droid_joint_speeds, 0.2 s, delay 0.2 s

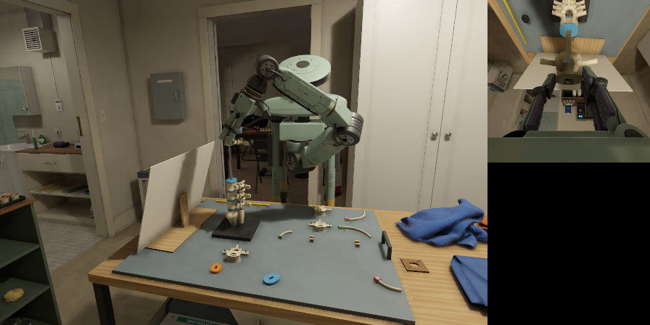R joints -41 117 55 87 45 93 -157, 635 -199 1218, -1 -53 -85, 100 -1 0, 45. Torso joints 617. Base. Camera 1514 111 1355, -93 -28 -24, -28 96 -4

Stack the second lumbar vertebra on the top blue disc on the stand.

[-0.01, -0.03, 0.02, 0.06, 0.02, -0.04, 0.00, 0.69, 0.000, 0.000, 0.000, 0.00]
